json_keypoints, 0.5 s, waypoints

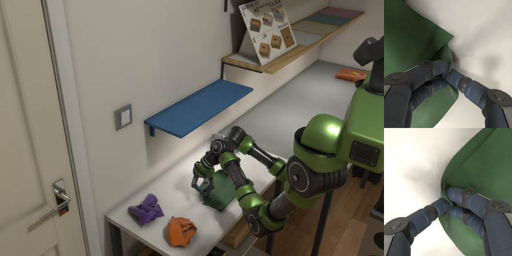R 616 -149 31, 0 0 -100, -85 52 0, 0, tips 0 -6 143, 12 6 145, -12 6 145. L 597 46 34, 0 1 -100, 77 64 1, 0, tips 0 6 143, 12 -7 145, -12 -7 145. Camera -189 1071 1093, 55 -67 -50, -76 -64 1
{"right": {"points": [616.2, -149.4, 150.8, 625.0, -154.5, 30.8, 607.9, -144.1, 30.8], "thumb": [0.0, -5.8, 142.5], "index": [11.5, 6.1, 145.1], "middle": [-11.5, 6.1, 144.8]}, "left": {"points": [596.8, 45.5, 153.6, 604.8, 52.5, 33.7, 589.4, 39.7, 33.6], "thumb": [0.0, 5.8, 142.8], "index": [11.5, -6.6, 144.8], "middle": [-11.5, -7.0, 144.9]}}

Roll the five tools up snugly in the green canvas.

{"right": {"points": [594.8, -151.6, 170.8, 604.3, -155.1, 50.8, 585.5, -147.8, 50.8], "thumb": [0.0, -1.0, 140.6], "index": [11.5, 2.7, 143.5], "middle": [-11.5, 2.6, 143.5]}, "left": {"points": [571.7, 44.8, 177.3, 580.7, 50.4, 57.3, 563.5, 40.1, 57.2], "thumb": [0.0, 0.8, 140.7], "index": [11.5, -3.5, 143.4], "middle": [-11.5, -2.0, 142.9]}}
